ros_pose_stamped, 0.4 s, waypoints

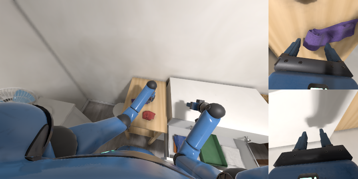R 507 -343 456, 59 0 -81, 1 100 0, 44. L 578 -15 340, 14 4 -99, 19 98 7, 83. Base. Head 11 52. Camera 105 15 1054, 61 12 -78, 20 -98 0
right_pose: {position: {x: 0.5073, y: -0.3426, z: 0.4561}, orientation: {x: 0.004, y: 0.951, z: -0.001, w: 0.308}}
right_gripper: {position: 0.0435}
left_pose: {position: {x: 0.5784, y: -0.0147, z: 0.3402}, orientation: {x: 0.095, y: 0.993, z: 0.029, w: 0.065}}
left_gripper: {position: 0.0833}
base: {forward: 0.0000, left: 0.0000, turn_left: 0.000}
head: {pan: 0.200, tilt: 0.900}

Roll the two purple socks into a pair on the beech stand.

right_pose: {position: {x: 0.5071, y: -0.3425, z: 0.4563}, orientation: {x: 0.004, y: 0.951, z: -0.001, w: 0.308}}
left_pose: {position: {x: 0.5764, y: -0.0132, z: 0.3177}, orientation: {x: 0.094, y: 0.994, z: 0.026, w: 0.055}}
base: {forward: -0.0001, left: 0.0000, turn_left: 0.000}
